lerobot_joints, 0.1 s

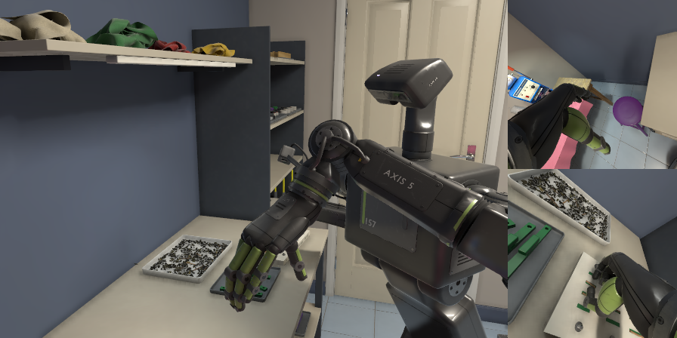R joints -48 6 65 122 38 -62 13, 81 -568 16, 1 0 -100, 55 -83 0, 7, tips 18 31 106, 18 63 108, 6 44 72, -10 41 62, -21 39 56. L joints 102 40 -73 109 72 -96 66, 488 134 362, 0 0 -100, -100 0 0, 96, tips 15 12 123, 21 -106 124, 4 -106 125, -13 -107 122, -28 -104 102. Torso joints 458. Base. Camera 748 575 662, -46 -85 -24, -88 48 -1
{"right_j1.pos": -47.8, "right_j2.pos": 6.5, "right_j3.pos": 65.1, "right_j4.pos": 122.5, "right_j5.pos": 38.1, "right_j6.pos": -62.4, "right_j7.pos": 12.6, "right_grip.pos": 8, "right_thumb_x.pos": 17.5, "right_thumb_y.pos": 30.9, "right_thumb_z.pos": 106.2, "right_index_x.pos": 17.8, "right_index_y.pos": 62.6, "right_index_z.pos": 107.5, "right_middle_x.pos": 6.4, "right_middle_y.pos": 43.6, "right_middle_z.pos": 71.6, "right_ring_x.pos": -10.1, "right_ring_y.pos": 41.0, "right_ring_z.pos": 62.5, "right_little_x.pos": -21.1, "right_little_y.pos": 38.6, "right_little_z.pos": 56.5, "left_j1.pos": 101.7, "left_j2.pos": 39.8, "left_j3.pos": -73.1, "left_j4.pos": 109.4, "left_j5.pos": 71.9, "left_j6.pos": -96.4, "left_j7.pos": 65.8, "left_grip.pos": 100, "left_thumb_x.pos": 15.1, "left_thumb_y.pos": 12.0, "left_thumb_z.pos": 123.1, "left_index_x.pos": 21.1, "left_index_y.pos": -105.6, "left_index_z.pos": 124.2, "left_middle_x.pos": 4.0, "left_middle_y.pos": -106.2, "left_middle_z.pos": 125.3, "left_ring_x.pos": -12.5, "left_ring_y.pos": -106.9, "left_ring_z.pos": 121.5, "left_little_x.pos": -28.1, "left_little_y.pos": -104.4, "left_little_z.pos": 102.2, "t1.pos": 458.2, "forward.pos": 0.0, "left.pos": 0.0, "turn_left.pos": 0.0}

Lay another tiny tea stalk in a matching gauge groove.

{"right_j1.pos": -48.3, "right_j2.pos": 6.8, "right_j3.pos": 65.9, "right_j4.pos": 123.2, "right_j5.pos": 38.9, "right_j6.pos": -63.3, "right_j7.pos": 13.0, "right_grip.pos": 5, "right_thumb_x.pos": 17.5, "right_thumb_y.pos": 33.9, "right_thumb_z.pos": 105.2, "right_index_x.pos": 17.8, "right_index_y.pos": 60.6, "right_index_z.pos": 106.5, "right_middle_x.pos": 6.3, "right_middle_y.pos": 43.8, "right_middle_z.pos": 74.4, "right_ring_x.pos": -10.1, "right_ring_y.pos": 40.0, "right_ring_z.pos": 65.7, "right_little_x.pos": -21.5, "right_little_y.pos": 39.5, "right_little_z.pos": 59.4, "left_j1.pos": 101.7, "left_j2.pos": 39.8, "left_j3.pos": -73.1, "left_j4.pos": 109.4, "left_j5.pos": 71.9, "left_j6.pos": -96.4, "left_j7.pos": 65.8, "left_grip.pos": 100, "left_thumb_x.pos": 15.1, "left_thumb_y.pos": 12.0, "left_thumb_z.pos": 123.1, "left_index_x.pos": 21.1, "left_index_y.pos": -105.6, "left_index_z.pos": 124.2, "left_middle_x.pos": 4.0, "left_middle_y.pos": -106.2, "left_middle_z.pos": 125.3, "left_ring_x.pos": -12.5, "left_ring_y.pos": -106.9, "left_ring_z.pos": 121.5, "left_little_x.pos": -28.1, "left_little_y.pos": -104.4, "left_little_z.pos": 102.2, "t1.pos": 458.2, "forward.pos": 0.0, "left.pos": 0.0, "turn_left.pos": 0.0}
